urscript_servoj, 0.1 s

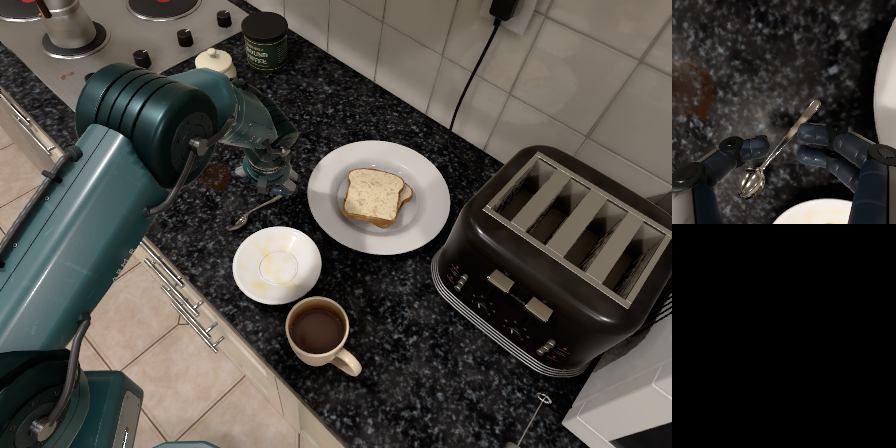R joints -74 11 65 75 29 28 48, 260 572 45, -8 33 -94, 98 -13 -13, 19, tips 0 -17 108, 10 16 108, -10 16 108. Torso joints 833. Camera 340 48 697, 5 56 -83, 100 -3 5
servoj([-1.2953, 0.1915, 1.1277, 1.3055, 0.4991, 0.4907, 0.8380])
rq_move(210)
set_thumb([0.000, -0.017, 0.108])
set_index([0.010, 0.016, 0.108])
set_middle([-0.010, 0.016, 0.108])
set_torso([0.833])

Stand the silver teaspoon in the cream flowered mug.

servoj([-1.3499, 0.2190, 1.1585, 1.2200, 0.2207, 0.5400, 1.2277])
rq_move(209)
set_thumb([0.000, -0.018, 0.108])
set_index([0.010, 0.016, 0.109])
set_middle([-0.010, 0.016, 0.109])
